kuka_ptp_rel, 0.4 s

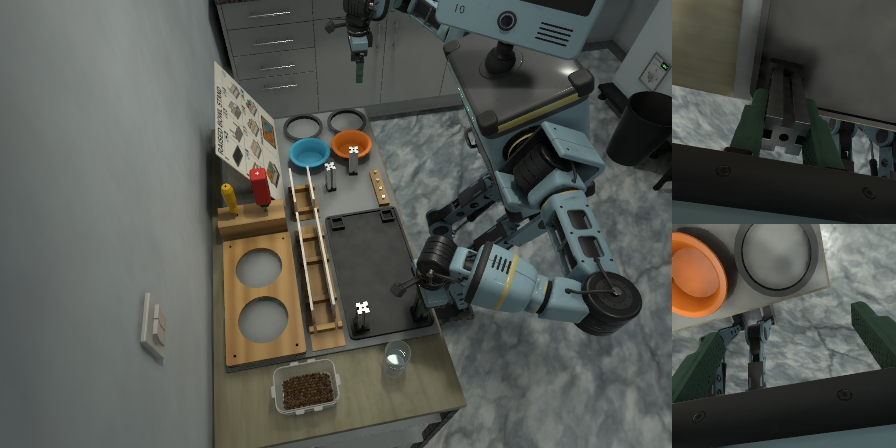R joints 126 67 -77 119 -77 106 -126, 414 -326 1054, 1 0 -100, 0 -100 0, 110. L joints 140 92 -116 125 88 -88 38, 356 443 910, 0 0 -100, 8 -100 0, 28. Torso joints 405. Base. Camera 600 867 1858, -5 -59 -81, -99 11 -2

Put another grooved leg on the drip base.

L: PTP_REL {A1 0.00, A2 -0.02, A3 0.03, A4 -0.03, A5 0.07, A6 -0.08, A7 -0.02}
L: GRIP(47.7)
